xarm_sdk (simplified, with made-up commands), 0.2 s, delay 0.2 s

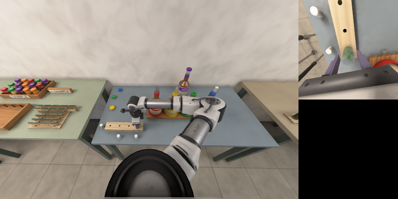R 598 83 819, 0 0 -100, 100 5 0, 52. Base. Head 0 48. Camera 249 0 1459, 67 0 -74, 0 -100 0
arm.set_servo_cartesian([597.7, 82.7, 819.2, 179.8, -0.1, 92.8])
arm.set_gripper_position(402)
base.move(0.0, 0.0, 0.0)
head.move(0.0, 47.9)

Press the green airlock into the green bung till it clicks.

arm.set_servo_cartesian([597.6, 82.8, 819.2, 179.7, -0.1, 92.8])
arm.set_gripper_position(217)
base.move(0.2, 0.1, 0.0)
